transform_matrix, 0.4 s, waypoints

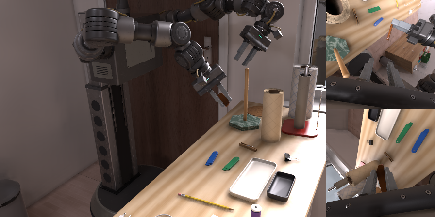R 642 -190 987, 50 29 -81, -62 -54 -57, 20. L 628 -8 1085, -34 -54 -77, -51 -58 64, 34. Camera 1062 -1145 1409, -54 75 -39, 83 56 -7
right matrix: 0.605 -0.618 0.502 0.642 -0.791 -0.538 0.291 -0.190 0.090 -0.573 -0.814 0.987; gripper: 0.020
left matrix: 0.790 -0.509 -0.341 0.628 -0.608 -0.580 -0.543 -0.008 0.078 0.636 -0.767 1.085; gripper: 0.034

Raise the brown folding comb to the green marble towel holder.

right matrix: 0.681 -0.399 0.614 0.642 -0.716 -0.536 0.447 -0.085 0.151 -0.744 -0.651 1.047; gripper: 0.000
left matrix: 0.790 -0.512 -0.338 0.628 -0.608 -0.578 -0.544 -0.008 0.083 0.635 -0.768 1.085
